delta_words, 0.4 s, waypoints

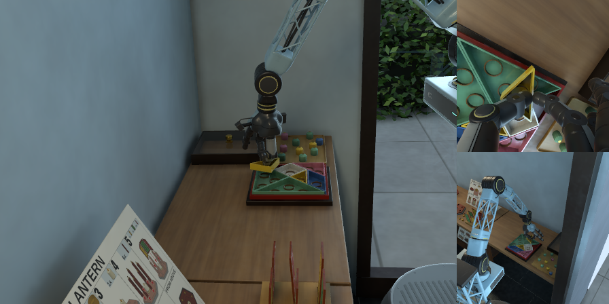R 75 660 1581, -6 98 18, -32 -19 93, 0, tips 0 -12 175, 30 98 175, 0 8 178, -30 108 171. Base. Camera 1551, -2 37 93, 100 6 0

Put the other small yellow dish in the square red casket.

R right 30 down 1 away 65 cw 23t500516493i500497501m500476486r500501499 B500500500
